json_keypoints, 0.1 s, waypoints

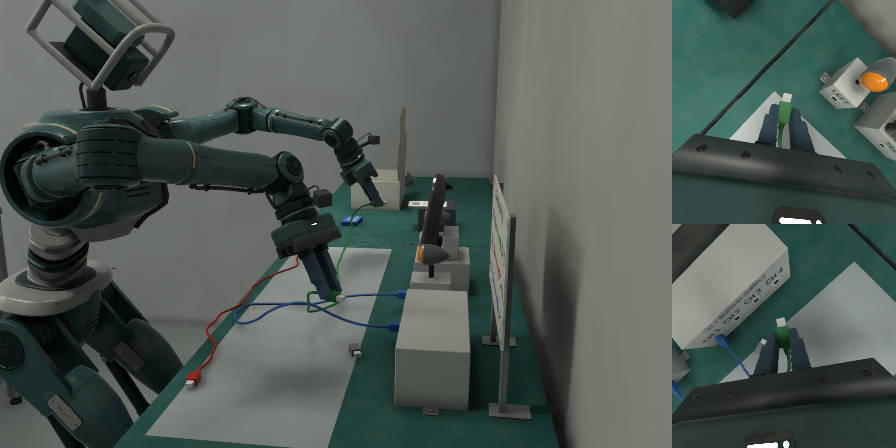R 544 -256 144, 43 -26 -87, -50 -86 1, 16. L 544 454 146, 43 26 -86, 51 -86 0, 16. Base. Camera 734 -1318 519, -16 96 -24, 99 16 -1
{"right": {"points": [493.1, -224.7, 248.2, 553.5, -240.4, 144.2, 535.4, -271.4, 144.5]}, "left": {"points": [492.7, 422.9, 249.7, 553.7, 438.9, 146.0, 535.3, 469.8, 146.2]}, "base": [0.0, 0.0, 0.000]}

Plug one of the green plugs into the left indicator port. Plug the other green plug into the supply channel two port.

{"right": {"points": [502.8, -209.7, 215.1, 563.1, -216.4, 111.0, 557.6, -235.7, 111.0]}, "left": {"points": [503.0, 402.7, 216.4, 564.2, 409.6, 112.9, 558.6, 428.9, 112.9]}, "base": [0.4, 0.3, 0.000]}
